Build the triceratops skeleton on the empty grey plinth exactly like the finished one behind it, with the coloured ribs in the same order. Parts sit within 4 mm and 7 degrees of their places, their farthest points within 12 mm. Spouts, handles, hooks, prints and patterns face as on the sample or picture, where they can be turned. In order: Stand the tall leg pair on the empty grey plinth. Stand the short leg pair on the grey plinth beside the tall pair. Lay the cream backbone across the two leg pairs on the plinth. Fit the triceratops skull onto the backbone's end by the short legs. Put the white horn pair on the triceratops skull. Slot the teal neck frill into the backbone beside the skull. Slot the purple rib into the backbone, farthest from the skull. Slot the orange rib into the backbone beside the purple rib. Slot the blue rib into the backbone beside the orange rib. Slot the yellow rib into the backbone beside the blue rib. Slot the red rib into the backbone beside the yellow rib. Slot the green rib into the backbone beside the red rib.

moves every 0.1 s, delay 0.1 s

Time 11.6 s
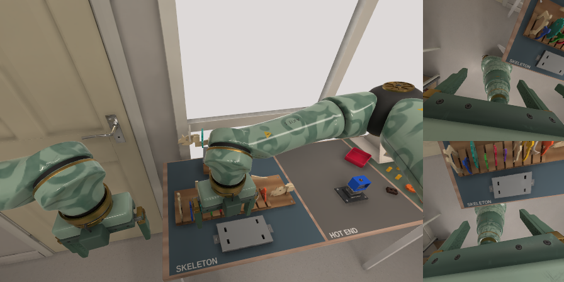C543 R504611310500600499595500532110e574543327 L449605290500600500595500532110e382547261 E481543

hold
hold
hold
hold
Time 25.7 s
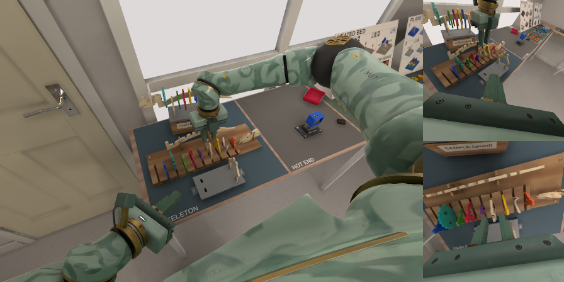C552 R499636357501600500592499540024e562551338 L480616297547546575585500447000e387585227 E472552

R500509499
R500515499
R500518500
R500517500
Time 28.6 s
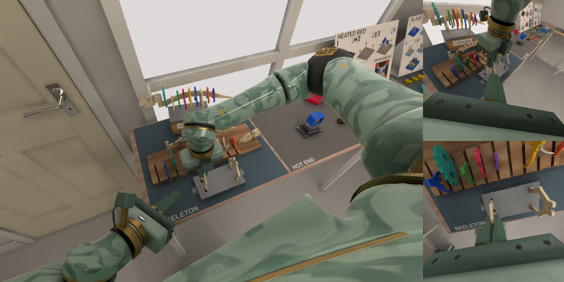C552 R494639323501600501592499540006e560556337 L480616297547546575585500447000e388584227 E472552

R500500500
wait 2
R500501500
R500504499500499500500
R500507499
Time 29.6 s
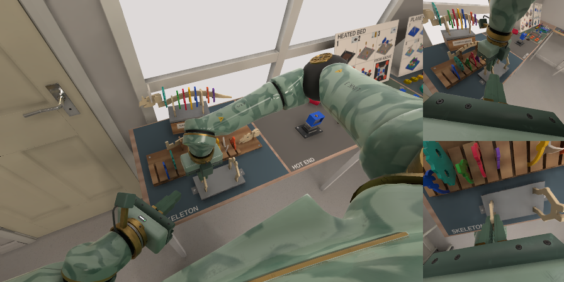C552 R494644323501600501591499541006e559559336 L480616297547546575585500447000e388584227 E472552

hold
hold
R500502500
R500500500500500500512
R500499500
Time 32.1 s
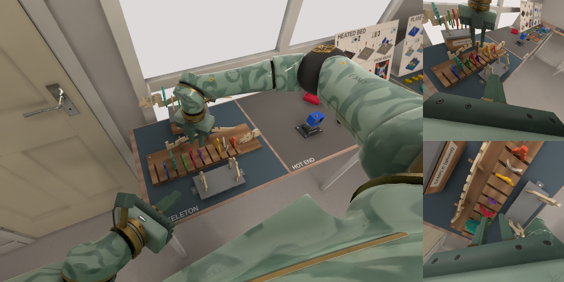C552 R488632350501600500591499458024e556555337 L480616297547546575585500447000e388584227 E472552

R495500523500519500500
R495500523500520500500
R495501523501520500500
R495503523501520500500
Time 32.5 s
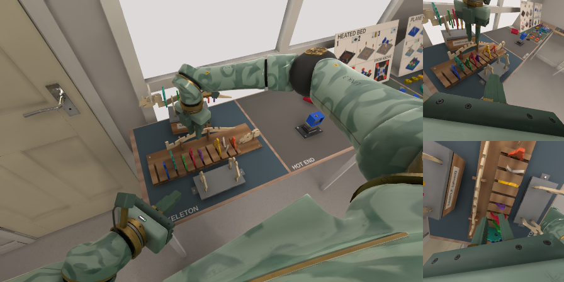C552 R487632359502600500575499434024e553556337 L480616297547546575585500447000e388584227 E472552

R495504523500520501500
R496507522500520501500
R496509520501519500500
R497512513501516500500
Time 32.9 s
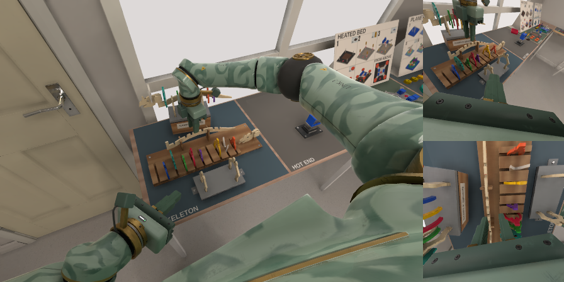C552 R485635369501600500553499415024e547558336 L480616297547546575585500447000e388584227 E472552

R498513507501512500500
R500509502501507500500
R500503501
hold
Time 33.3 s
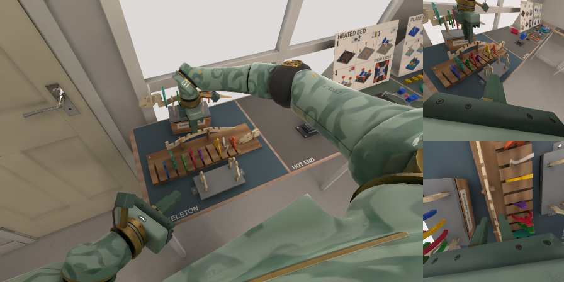C552 R484639372502600501540500408024e542562335 L480616297547546575585500447000e388585227 E472552

hold
R501503498
R501508498
R501514498e498512496
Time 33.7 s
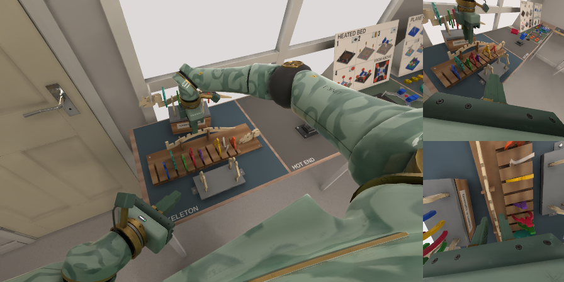C552 R485640371502600501540500408024e542562335 L480616297547546575585500447000e388584227 E472552

R500517499
R500516500
R500511500
R500506499
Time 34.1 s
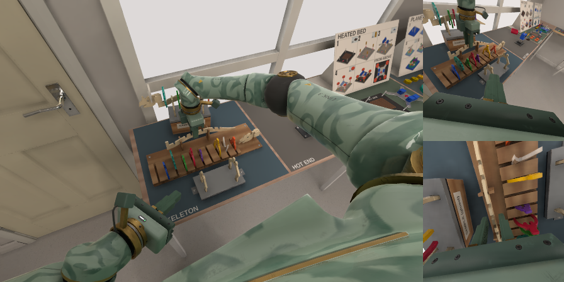C552 R484647371502600501540500408024e541566333 L480616297547546575585500447000e388584227 E472552

hold
hold
R501499500500500500476
hold
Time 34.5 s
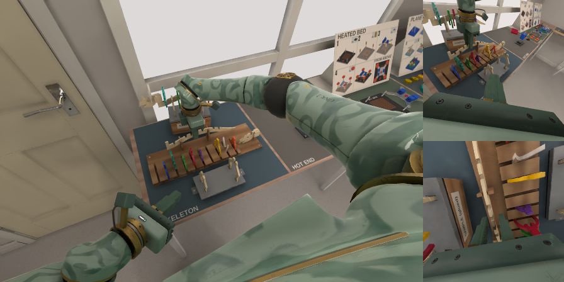C552 R485648371502600501540500408024e540567333 L480616297547546575585500447000e388584227 E472552

hold
R500500499
R500498499
R500491499
R500482499
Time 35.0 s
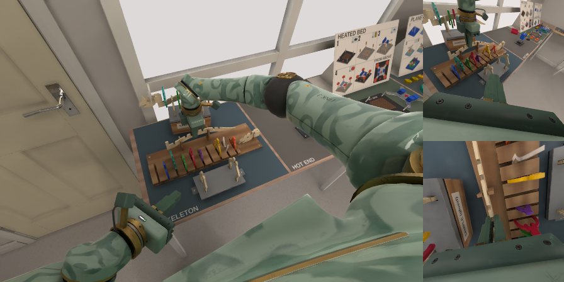C552 R485647371502600501540500408005e541567333 L480616297547546575585500447000e388584227 E472552

R501470497
R504462492
R512462480499500500500
R519467467
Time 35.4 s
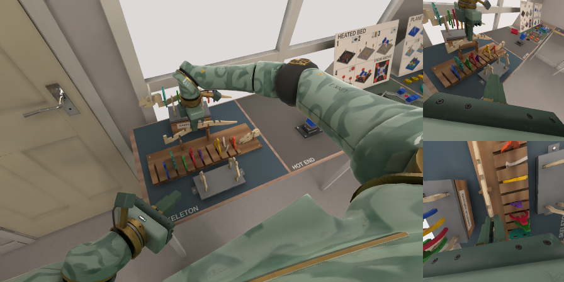C552 R486635369501600501540501408005e546561336 L480616297547546575585500447000e388584227 E472552

R524477458
R524487457
R520495465
R515499473
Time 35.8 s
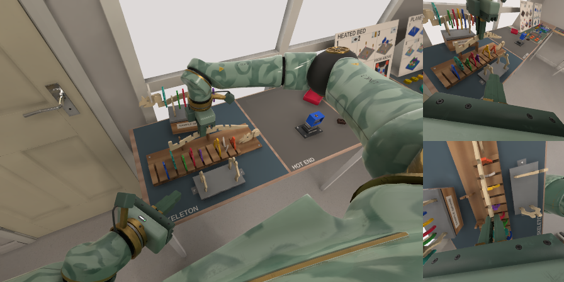C552 R494626353501600501540501408005e561556337 L480616297548546575585500447000e387584227 E472552

R516501471
R520502464
R525504456
R525508456
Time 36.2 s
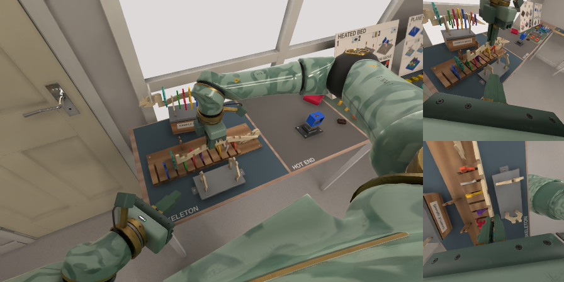C552 R501626340501600501540501408005e571556335 L480616297548546575585500447000e388584227 E472552

R517513469
R508515485
R502510495
R501504499
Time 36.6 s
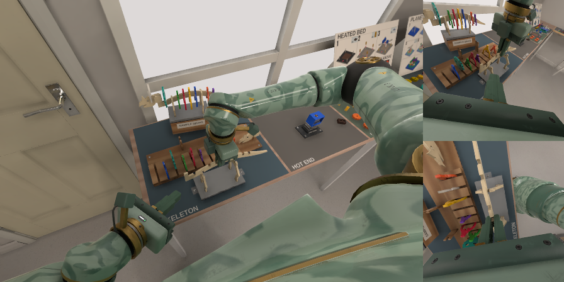C552 R508632329501600500540500408005e577558333 L480616297547546575585500447000e387584227 E472552

hold
hold
R499501501
R499503502
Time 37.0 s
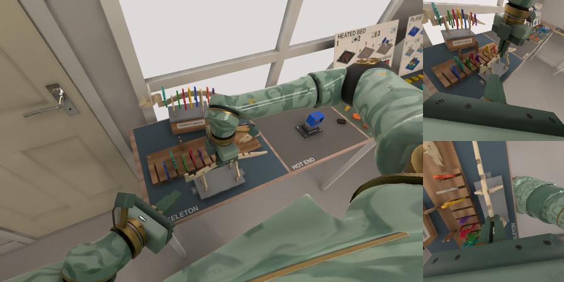C552 R508632329501600500540500408005e578559333 L480616297547546575585500447000e387584227 E472552

R499505501
R500507499
R501507499
R501507499
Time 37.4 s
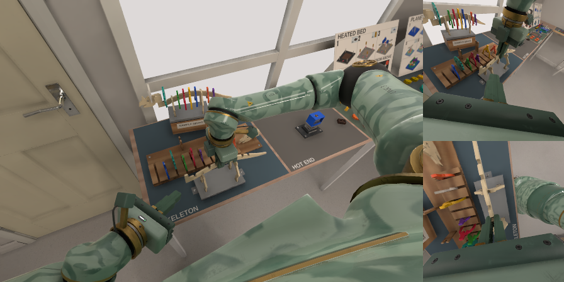C552 R507635329501600500540500408005e577560332 L480616297547546575585500447000e388584227 E472552

hold
R501505499499500500500
hold
R502504500
